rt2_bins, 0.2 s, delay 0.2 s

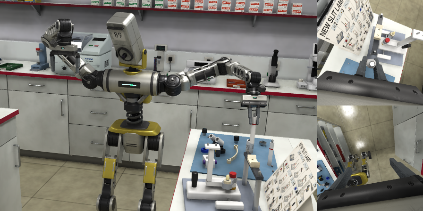R 301 -269 483, 0 0 -100, 0 -100 0, 110. L 310 631 308, 49 8 -87, 15 -99 -1, 20. Base. Camera 2011 453 846, -95 -15 -28, -16 99 4

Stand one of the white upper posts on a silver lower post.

0 128 128 128 128 128 128 0 141 124 125 128 128 128 255 128 128 128
